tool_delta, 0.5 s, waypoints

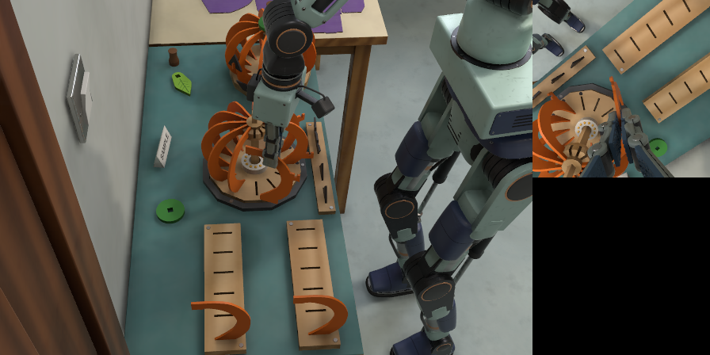R 17 872 793, -7 100 0, -32 -2 -95, 3. Base. Camera 1848, 1 76 65, 100 -1 0

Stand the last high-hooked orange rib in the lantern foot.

R500411512502500516497 B500500500
